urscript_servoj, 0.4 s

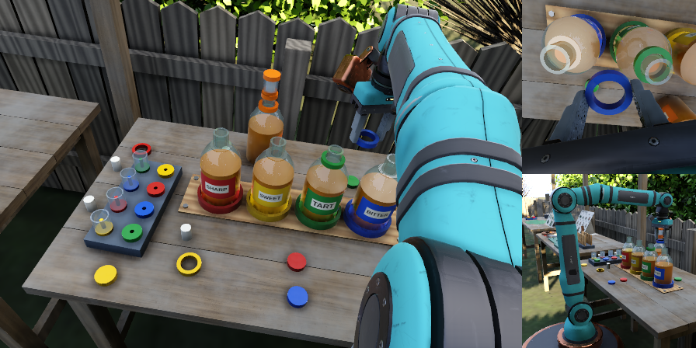R joints 25 -9 106 1 84 -27, 514 -209 255, 0 1 -100, -3 100 1, 52. Camera -23 169 691, 70 -19 -69, -18 -98 9
servoj([0.4383, -0.1642, 1.8431, 0.0115, 1.4641, -0.4688])
rq_move(135)

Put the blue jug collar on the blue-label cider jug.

servoj([0.5785, -0.1809, 1.8705, 0.0020, 1.4546, -0.6079])
rq_move(146)
